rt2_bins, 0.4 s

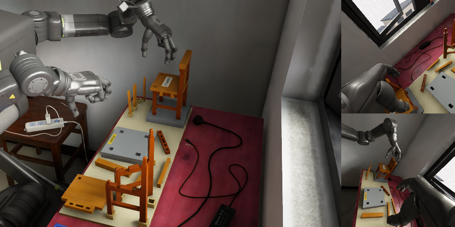R 445 -161 317, 3 32 -95, 54 79 29, 76, tips 15 0 124, 24 90 125, 6 93 125, -10 40 66, -21 39 60. L 532 177 315, -1 -8 -100, -98 20 0, 76, tips 15 0 124, 24 -89 125, 6 -93 125, -10 -40 66, -22 -39 60. Base. Camera 830 -885 841, -18 80 -57, 97 25 5

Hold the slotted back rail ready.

0 165 140 105 130 170 165 151 128 139 128 128 115 128 128 116 128 128 128 128 128 128 128 126 134 119 109 128 79 151 128 117 128 128 141 128 128 140 128 128 128 128 128 128 128 128 128 128
